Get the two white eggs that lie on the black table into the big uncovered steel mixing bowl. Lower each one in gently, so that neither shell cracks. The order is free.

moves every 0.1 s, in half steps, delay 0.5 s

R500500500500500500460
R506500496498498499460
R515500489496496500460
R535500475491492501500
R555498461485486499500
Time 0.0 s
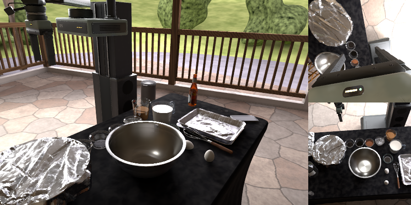C523 R394544450499600500423500564110e394477474

R580496447477480498476
R598492438473474498500
R613488438470472500500
R618486442470472500500
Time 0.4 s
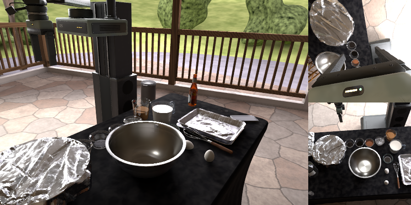C523 R396544448499600498422501563107e395477474

R621482449470472500500
R624478454471472498500
R627476464471472498500
R626474470473474498500
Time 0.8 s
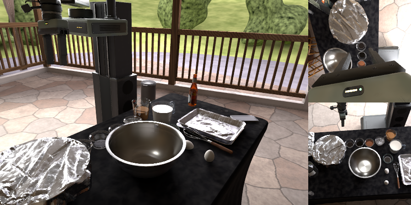C523 R413543437501598482413510549067e407477473

R628472477472474500500
R630470484472472500500
R631468493474472501500
R629468499475474499500
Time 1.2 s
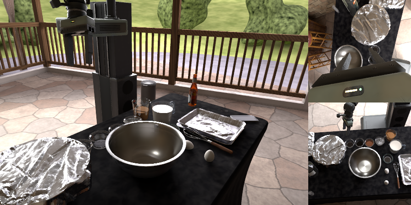C523 R439540426506593464406517528067e425477474

R628468505475476499500
R627466513476476502500
R626466524476476502500
R625466530477474500500
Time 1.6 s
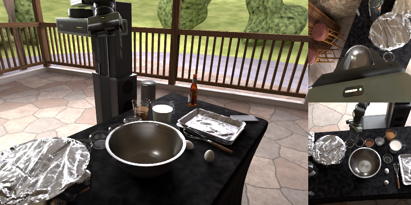C523 R465534422514585449402519506067e443477478

R621468537478476500500
R619468542480476503500
R618470550480478503500
R616470556480478503500
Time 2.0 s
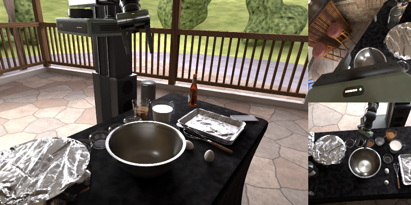C523 R492528424522575438402517486067e461477484

R610474560482478502500
R602478564484478503500
R585482559488482504500
R568486553490486503500
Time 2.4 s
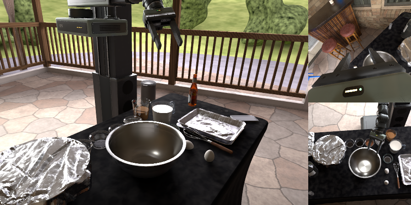C523 R517521432532566432406511467067e477477494

R547492539493490502500
R529496526497492501500
R514498514
R504498506500498500500
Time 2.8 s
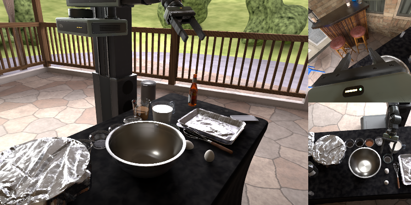C523 R540517444540559430412504453067e492477506

hold
hold
R501500498
hold
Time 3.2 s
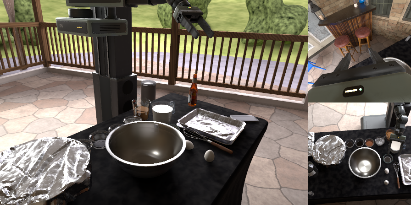C523 R549515452544556430415500447067e499477513

hold
hold
hold
R501504498
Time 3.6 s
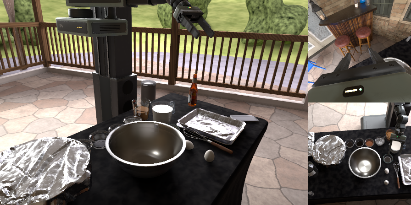C523 R549515452544556430416500446067e499477513

R501510498e500510500
R500516500e500518500
R500524500e499524502
R500530500e500532500
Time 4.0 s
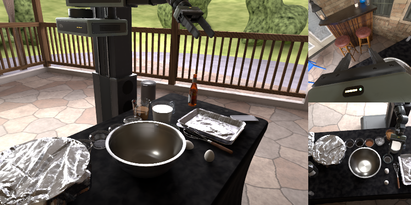C523 R549515452544556430416500446067e499477513

R500538500e500538500
R498544499e500542500
R500550500e501546498
R500554500e503546497
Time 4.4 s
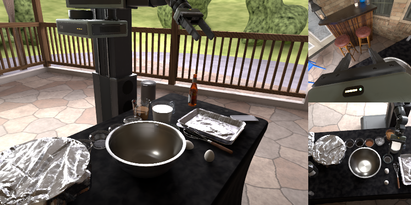C523 R549517452544556430416500446067e499479513

R500558500e503546497
R500554500e501546498
R500552500e501546498
R500552500e500546500
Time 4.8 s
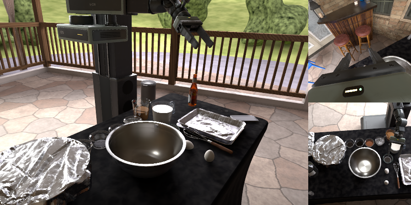C523 R549526452544556430416500446067e499487513

R500552500e500546500
R500550500e500546500
R500552500e500546500
R500552500e500546500
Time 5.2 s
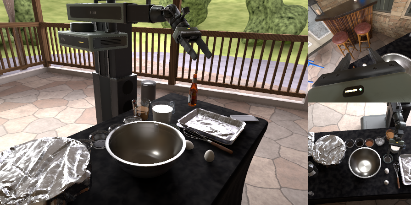C523 R549536452544558431416500447067e500497512

R500552500e500546500
R500548500e499546502
R500550500e500546500
R498552499e500546500
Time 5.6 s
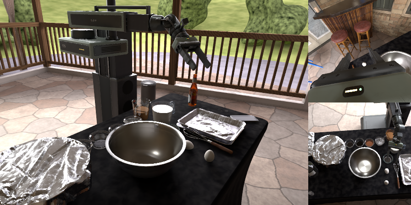C523 R549547452544558431416500446067e500507512

R498552499e500546500
R500552500e500546500
R500550500e502546501
R500550500e500546500
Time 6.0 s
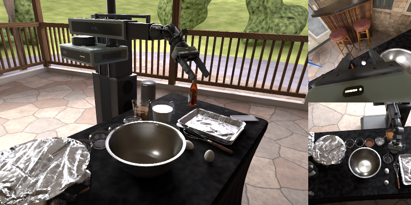C523 R549556452544557431416500446067e500517512

R499550502e500546500
R500552500e502546501
R500552500e503546499
R500552500e501546498
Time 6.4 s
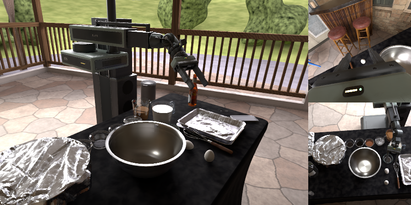C523 R549567452544558431416500447067e500527512

R500550500e500546500
R500552500e501546498
R500552500e500546500
R500552500e500546500
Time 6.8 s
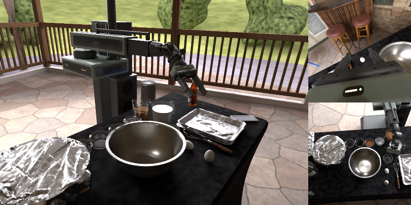C523 R549577452544558431416500447067e500537513

R500552500e500546500
R500550500e500546500
R498550499e500546500
R500550500e500546500
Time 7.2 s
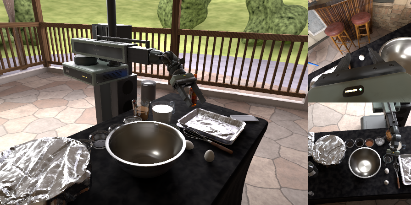C523 R549587452544558431416500446067e500547512

R500552500e500546500
R500552500e502546501
R500550500e500546500
R500544500e499546502
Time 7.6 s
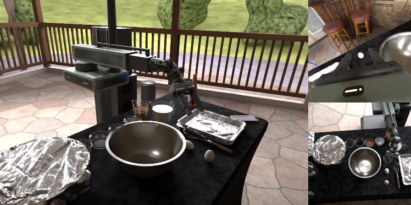C523 R549597452544558431416500446067e500557512

R500536500e496544505
R498528499e497534503
R498520499e499522502
R500512500e500514500
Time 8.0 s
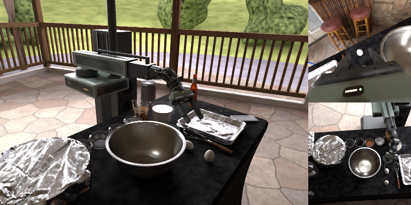C523 R549607452544558431416500447067e500567512

R500506500e500508500
hold
hold
hold
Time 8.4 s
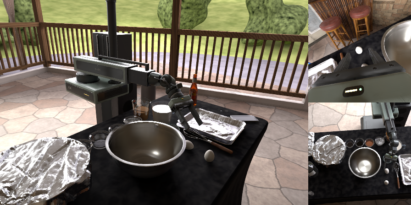C523 R549614452544556430416500446067e499575513

R500502500
R500514500e500514500
R500532500e500532500
R500548500e500544500
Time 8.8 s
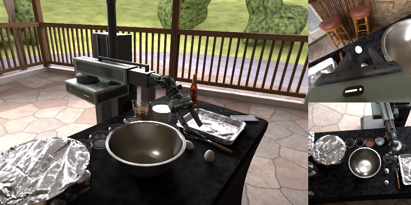C523 R549615452544556430416500446067e499577513

R500556500e503548497
R500558500e503546497
R500554500e503546499
R500544500e499546502
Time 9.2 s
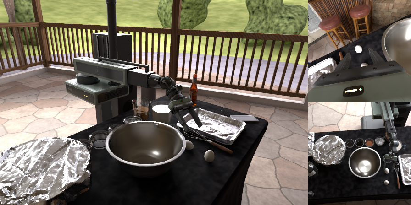C523 R549617452544557430416500446067e499578513

R500528500e496536505
hold
hold
hold
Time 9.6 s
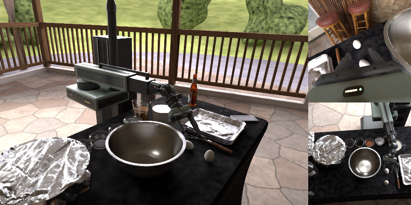C523 R549628452544558431415500447067e500588512

hold
hold
R498498493500500500493
R498500489
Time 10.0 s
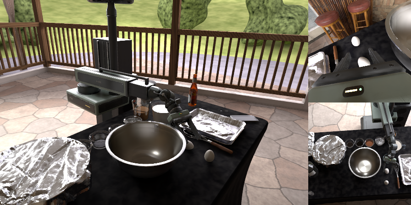C523 R549633452544556430416500446067e499595513

R495512490505500504500
R492526499512500509500
R489536507515500510500
R489538513517500511500
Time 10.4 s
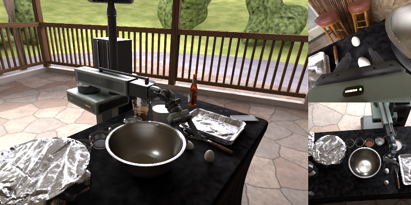C523 R549632452544556430416500446067e499595513

R490536515517500511500
R493530514514500509500
R494520511511500506500
R496512505
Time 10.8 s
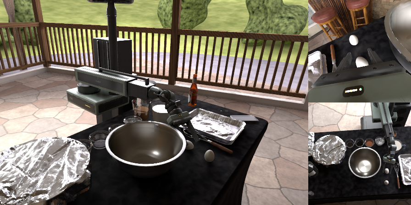C523 R548636450542561433416500447060e500595510

R497506501504500501500
hold
R500500500
hold
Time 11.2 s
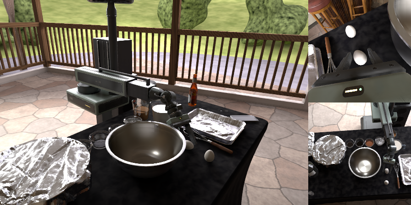C523 R546642453537571440416500447060e501595508

hold
hold
hold
R499500502
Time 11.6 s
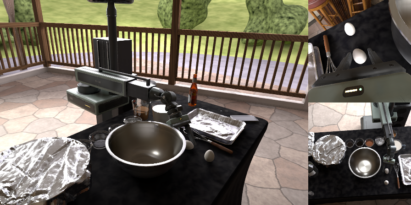C523 R546643454537573442415500447060e501595507

hold
hold
hold
R500500500500500500495
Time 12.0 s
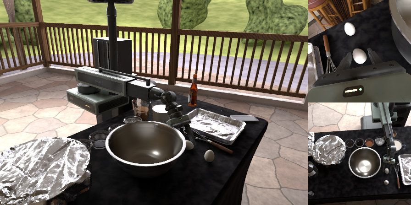C523 R546643454537573442415500447060e501595507

hold
hold
hold
R498498499498500499495
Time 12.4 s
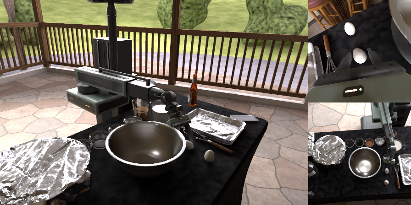C523 R546643454537573442415500447060e501595508

hold
R500500500500500500495
hold
R500500500500500500495
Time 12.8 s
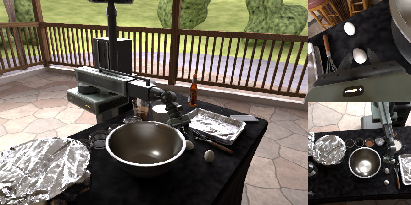C523 R546643454537573442415500447055e501595508

R500500500
R500500500500500500495
hold
hold
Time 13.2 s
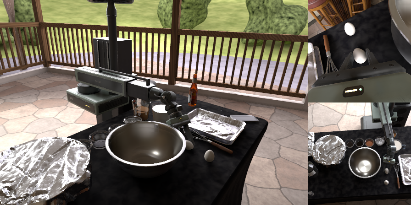C523 R546643454537573442415500447045e501595508

hold
R500496500
R500486500e500488500
R500472500e500474500
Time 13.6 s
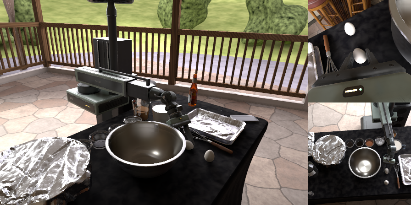C523 R546643454537573442415500447045e501595508

R500458500e499462502
R500446500e496454505
R500438500e495452507
R500440500e495454507
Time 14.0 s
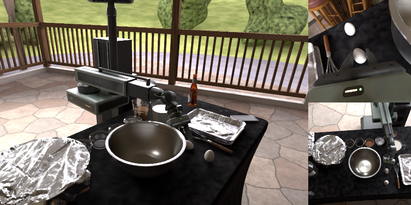C523 R546643454537573442415500447045e501594508

R500444500e497454503
R500448500e500454500
R498446499e497454501
R498448499e497454501
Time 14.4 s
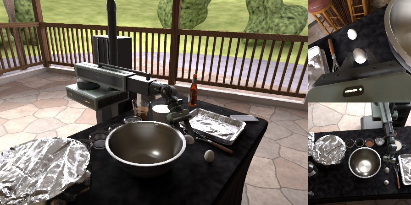C523 R546634454537572441416500447045e501587508

R500448500e500454500
R500448500e500454500
R500454500e501454498
R500466500e504460495
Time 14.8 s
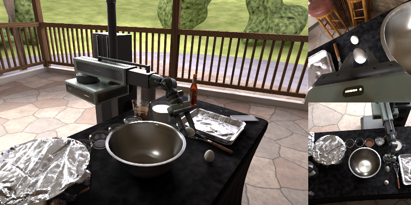C523 R546624454537571441416500447045e501577508

R500482500e503478497
hold
hold
R489498496498500499500
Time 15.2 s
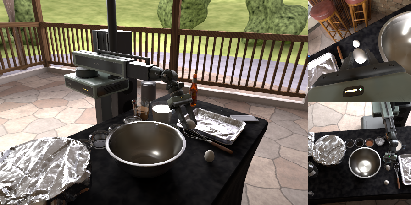C523 R546614454537572441415500447045e501567508

R476494489496500499500
R455484477491500495500
R439472469486500491500
R424464463483500489500
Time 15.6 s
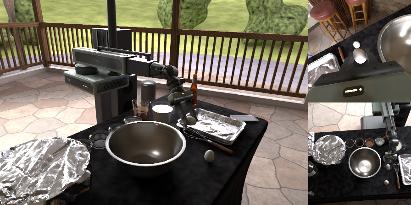C523 R546610454537573442415500447045e501562508

R419466461485500490500
R413478459489500494500
R411494458496500499500
R412518461507500505500
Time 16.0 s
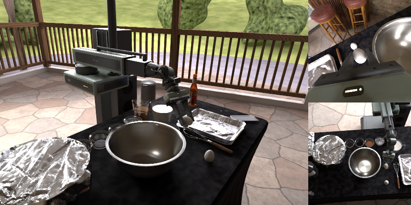C523 R539608451538569439416500446045e496562507

R419538465517500511500
R429550473525500518500
R439554479529500519500
R448554485531500520500
